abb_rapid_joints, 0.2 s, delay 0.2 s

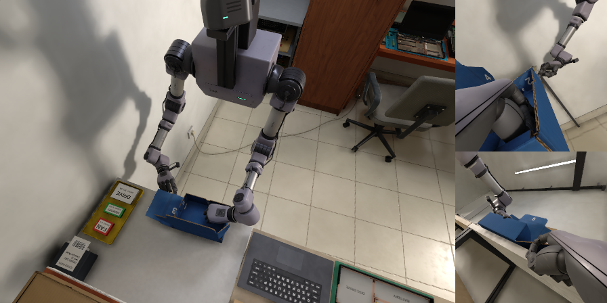R joints -11 17 75 140 -57 -129, 410 -159 779, 67 59 -45, 34 31 89, 0, tips 33 78 94, 26 107 122, 5 40 64, -11 37 59, -27 36 54. L joints 8 -6 98 49 -92 -72, 450 60 834, 5 -33 -94, -16 93 -33, 0, tips 21 -44 81, 20 -47 125, 5 -44 74, -11 -40 66, -27 -37 60. Torso joints 488. Base. Camera 769 242 1921, -51 -18 -84, -35 94 1
T_ROB_R: MoveAbsJ [-10.6,16.6,74.8,139.9,-57.3,-129.0], vmax, fine, tool0;
T_ROB_R: g_MoveTo 0.0;
T_ROB_R: Set_thumb [33.0,77.5,94.3];
T_ROB_R: Set_index [26.1,106.9,122.0];
T_ROB_R: Set_middle [5.0,40.2,64.0];
T_ROB_R: Set_ring [-11.2,37.2,58.7];
T_ROB_R: Set_little [-26.9,36.4,54.2];
T_ROB_L: MoveAbsJ [8.4,-6.3,97.8,48.9,-92.2,-71.5], vmax, fine, tool0;
T_ROB_L: g_MoveTo 0.0;
T_ROB_L: Set_thumb [21.3,-44.4,80.7];
T_ROB_L: Set_index [20.4,-47.5,124.7];
T_ROB_L: Set_middle [5.0,-43.8,74.3];
T_ROB_L: Set_ring [-11.3,-39.5,66.1];
T_ROB_L: Set_little [-27.0,-37.5,59.9];
Set_torso [487.5];
Set_base [0.0,0.0,0.0];

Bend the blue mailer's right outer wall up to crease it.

T_ROB_R: MoveAbsJ [-12.6,20.0,94.4,114.2,-50.3,-99.3], vmax, fine, tool0;
T_ROB_R: Set_thumb [33.0,77.6,94.1];
T_ROB_R: Set_index [26.9,110.9,120.9];
T_ROB_R: Set_middle [5.0,39.9,64.5];
T_ROB_R: Set_ring [-11.0,37.2,58.6];
T_ROB_R: Set_little [-26.7,36.6,54.5];
T_ROB_L: MoveAbsJ [8.1,-6.5,97.2,48.3,-91.7,-72.2], vmax, fine, tool0;
T_ROB_L: Set_thumb [21.2,-44.6,80.8];
T_ROB_L: Set_index [20.4,-49.7,125.4];
T_ROB_L: Set_middle [5.0,-43.0,74.3];
T_ROB_L: Set_ring [-11.2,-39.5,66.0];
T_ROB_L: Set_little [-26.9,-37.5,59.8];
Set_base [-0.1,0.0,0.0];
